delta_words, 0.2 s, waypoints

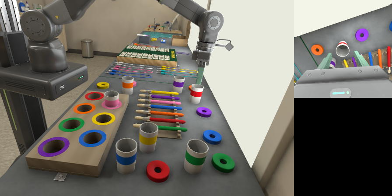R 242 268 738, 0 100 0, -30 0 -96, 72. Camera 382, 3 46 89, 100 -7 0

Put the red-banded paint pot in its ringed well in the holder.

R down 27 away 1
